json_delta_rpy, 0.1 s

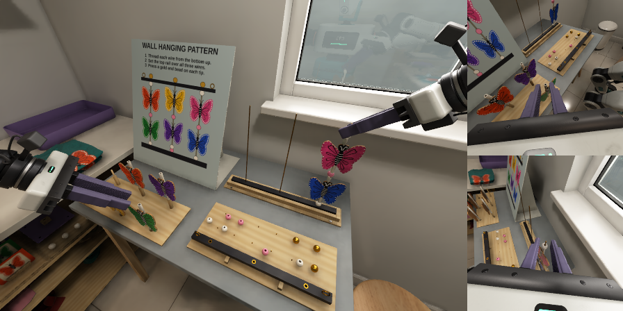R 605 -137 1025, 44 55 -71, 78 -63 0, 28. L 382 365 876, 40 -58 -71, -82 -58 0, 23. Base. Camera 154 23 1248, 77 21 -60, 26 -96 0

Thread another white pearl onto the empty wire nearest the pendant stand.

{"right": {"position": {"x": -7.0, "y": -4.1, "z": 4.7}, "rotation": {"roll": -0.2, "pitch": 0.5, "yaw": -0.5}}}
